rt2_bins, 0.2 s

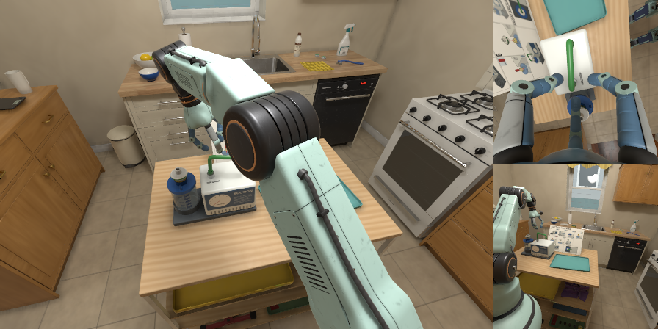R 583 80 299, -8 -26 -96, -63 76 -15, 44, tips 0 -30 146, 26 15 147, -26 15 147. Base. Camera 48 180 704, 69 -27 -67, -36 -93 0

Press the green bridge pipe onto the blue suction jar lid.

0 129 127 127 138 130 147 175 128 128 128 128 128 128 128 128 128 128 128 128
